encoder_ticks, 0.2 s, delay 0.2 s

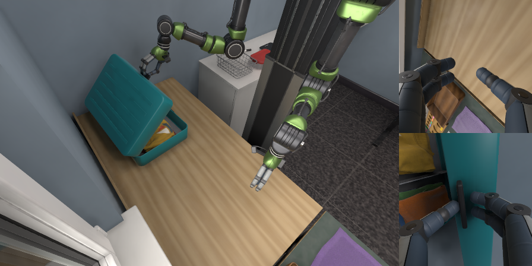R joints 32 -4 118 8 -103 -33, 506 -390 339, 80 5 -60, 60 4 80, 14, tips 0 -17 144, 12 15 145, -12 15 145. L joints 18 -13 111 5 -102 1, 441 321 223, 58 13 -80, -75 -30 -59, 29, tips 0 24 146, 12 -23 147, -12 -23 147. Torso joints 843. Base. Camera 850 454 942, -41 -49 -77, -79 61 3
2409,1999,3388,2138,881,1675,14,0,-17,144,12,15,145,-12,15,145,2254,1901,3315,2100,890,2060,29,0,24,146,12,-23,147,-12,-23,147,843,0,0,2048

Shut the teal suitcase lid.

2445,1943,3386,2156,947,1635,0,0,-9,141,12,9,144,-12,9,144,2254,1901,3315,2100,890,2060,30,0,24,146,12,-22,147,-12,-23,147,843,0,0,2048
